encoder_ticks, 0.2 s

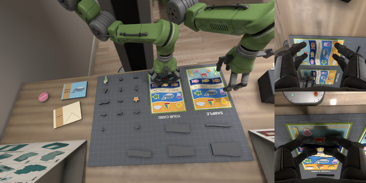R joints -55 8 25 77 125 133 94, 366 167 811, 12 0 -99, 0 100 0, 31, tips 19 -25 130, 18 22 130, -18 16 128, -18 -16 128. L joints 31 -13 59 70 68 -158 -142, 422 402 880, 0 0 -100, 100 0 0, 76, tips 18 46 147, 18 -46 147, -18 -46 147, -18 46 147. Torso joints 698. Base. Camera 730 114 1415, -47 -11 -88, 3 99 -15
1422,2138,2328,2919,3475,3557,3122,31,19,-25,130,18,22,130,-18,16,128,-18,-16,128,2398,1898,2722,2849,2827,254,430,76,18,46,147,18,-46,147,-18,-46,147,-18,46,147,698,0,0,2048

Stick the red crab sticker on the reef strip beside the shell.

1422,2137,2326,2920,3475,3554,3125,41,19,-28,132,18,29,131,-18,23,130,-18,-22,129,2399,1899,2721,2848,2827,254,429,76,18,46,147,18,-46,147,-18,-47,147,-18,46,147,698,0,0,2048
